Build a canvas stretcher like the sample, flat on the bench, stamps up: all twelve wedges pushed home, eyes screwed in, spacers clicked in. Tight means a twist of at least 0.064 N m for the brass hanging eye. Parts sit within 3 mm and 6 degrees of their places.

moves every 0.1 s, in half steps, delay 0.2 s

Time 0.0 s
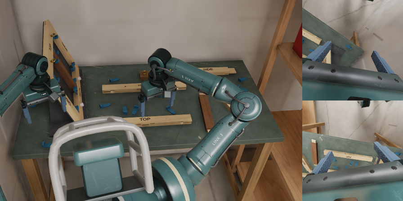C543 R514713467500600499414500450110e577670428 L420710454500600499413499450110e394667384

hold
B498498497
B491492491
B482484483
B475477475
B470473469
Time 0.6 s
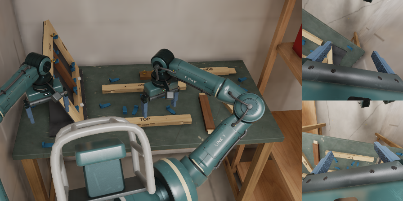C543 R519713465501600499413500451110e579670426 L424710454500600499413500451110e396667385

B466471465
B465471465
B467472467
B473475472
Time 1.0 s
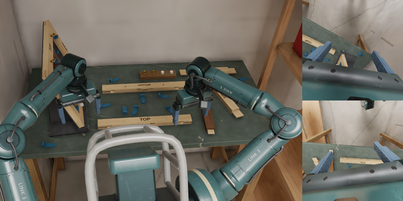C543 R544713457500600499409500459110e602670411 L449710453500600499409499459110e415667387

B479481478
B487488486
B495496494
hold
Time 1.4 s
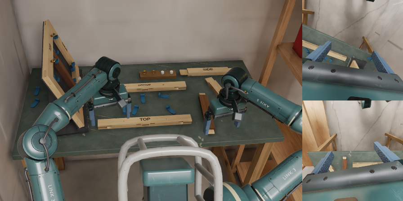C543 R571713444500600499405499468110e623670395 L476710450499600499405499468110e435667387

hold
hold
hold
hold
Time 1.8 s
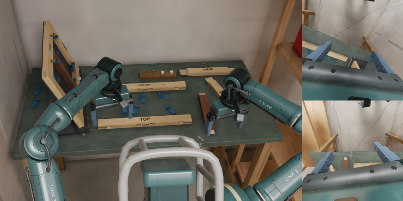C543 R571713443500600499405500468110e625670393 L476710450500600499405499468110e437667387

hold
hold
L500500502
L499504506504502501500
L500510510508502502500
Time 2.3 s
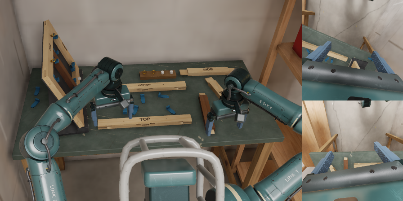C543 R572713443500600499405500468110e625670393 L477710450500600499405499468110e437667387

L499512516510504502500
L498514522513506505500
L497518526517508505500
L498520532522512504500
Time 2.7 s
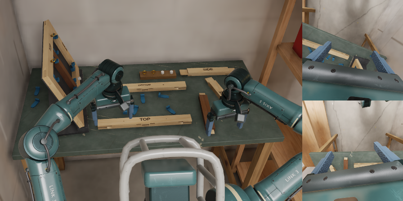C543 R572713443500600499405500468110e625670393 L477712453498600505404500471110e436667387

L501522537526516505500
L505522538527518505500
L508520540529522506500
L512518541533526507500
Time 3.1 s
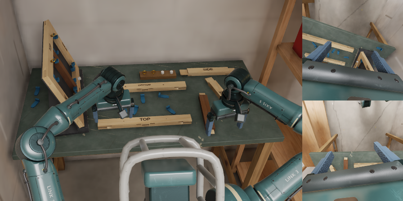C543 R571713443500600499405500468110e625670393 L476717460496597523402500481110e434668386

L521518541536530505500
L529514538538536505500
L535504538542540506500
L544492537546546505500
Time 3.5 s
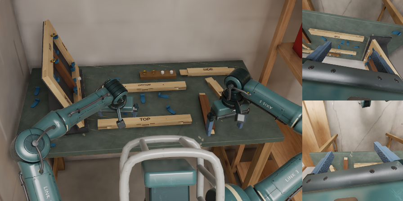C543 R572713443500600499405500468110e625670393 L480721469499588547400498502110e431669386

L548474536550550504500
L546454535554552504500
L543438533558552507500
L538424526561552512500
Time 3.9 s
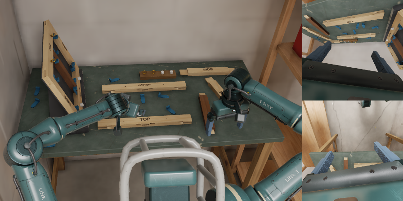C543 R572713443500600499405500468110e625670393 L490718477518567572407488535110e426672385

L536418515562550514500e473512491
L535420501562550516500e473514491
L534430480561552522500e471520492
L534442464562554526500e469522490
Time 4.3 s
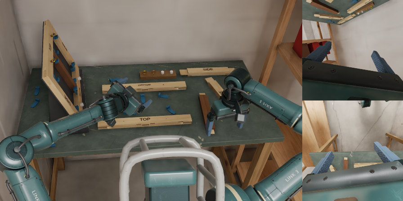C543 R572713443500600499405500468110e625670393 L498701482545533583429458556110e420675384

L532458451560554528500
L528476438559554534500
L520494429558552538500e469524490
L513516423553552541500e469528490
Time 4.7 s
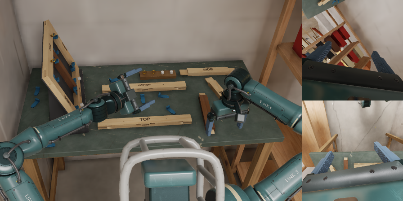C543 R572713443500600499405500468110e625670393 L505691475570512570460425553110e414678382

L503538423548552544500e474524489
L490554425546550548500e474522487
L477568428541548549500e476520487
L464580436537546552500e478520488
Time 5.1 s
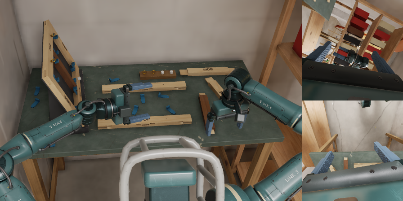C543 R572713443500600499405500468110e625670393 L508695456591516538509402519110e407683379

L450588441534544554500e480520488
L438592451530540555500e480518486
L426592459524536556500e482516486
L417588467520532555500e484514487
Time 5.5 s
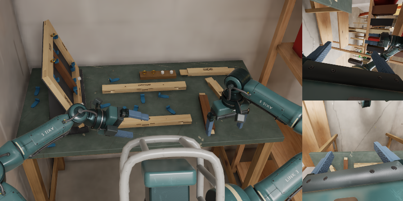C543 R572713443500600499405500468110e625670393 L498713442588545515547413482110e402688376

L409582474516530554500e484514487
L406574480512526551500e486512487
L401564485510522551500e488510487
L403554487507518548500e488516489
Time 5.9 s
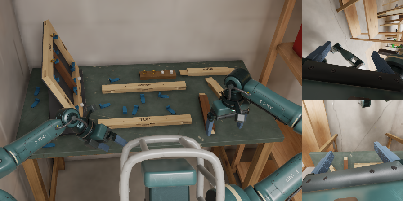C543 R572713443500600499405500468110e625670393 L479732435565575504569443456110e398692372

L404546489505516546500e490512490
L410536491502512541500e492508490
L416528492501510539500e493508493
L422522493499508535500e493508493
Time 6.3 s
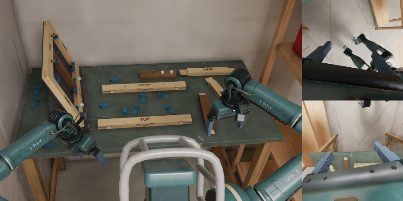C543 R572713443500600499405500468110e625670393 L460742432540592502576468444110e395695369

L434516493500504531500e493506493
L442510495499504526500e493508493
L452506495498504520500
L464504495499502516500
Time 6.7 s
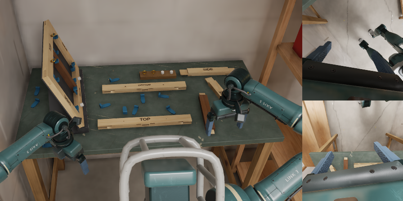C543 R572713443500600499405500468110e625670393 L441748430512599500578491439110e393696367

L474502497500500512500
L486500499
L494500499499500504500
hold
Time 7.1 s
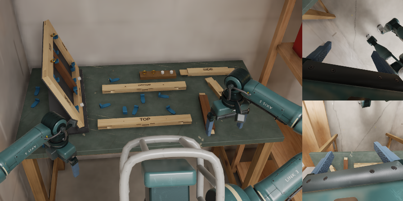C543 R572713443500600499405500468110e625670393 L434748429502600499578498437110e392697366

L500500500500500500500
hold
hold
hold
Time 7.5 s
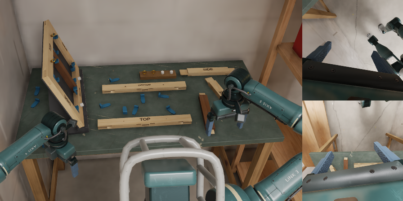C543 R572713443500600499405500468110e625670393 L433748429500600499578499437110e392696366

R506502501500504500500
R512506502500508502500
R516508503499512504500
R522510502501518504500e515512487
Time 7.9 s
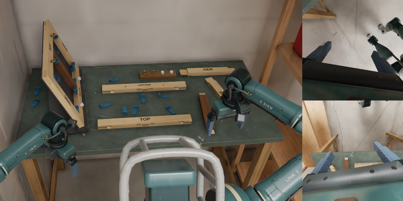C543 R572713443500600499405500469110e625670392 L433748429500600499578499437110e392697366

R526514503501522504500e518514483
R530520504499526506500e522522484
R532526504497528507500e523528484
R534530503496532509500e526532483
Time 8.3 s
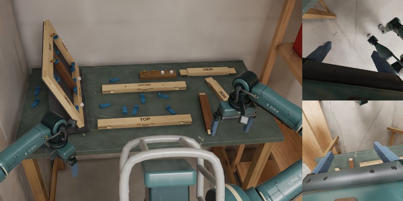C543 R577716444496600499401496484110e629673390 L433748429500600499578499437110e392696366

R532534502496534509500e525536485
R528542501496534509500e527544485
R522548500494536511500
R518552501489536512500
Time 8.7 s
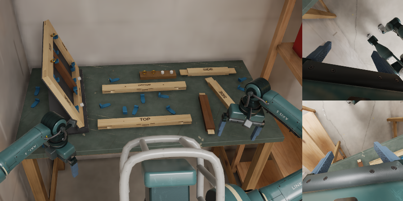C543 R584724445488599498401489509110e634681387 L433748429500600499578499437110e392696366

R510558502487534512500e520556500
R500562500487534512500e518560503
R490564500486534511500e512560511
R477562502486532511500e509564516
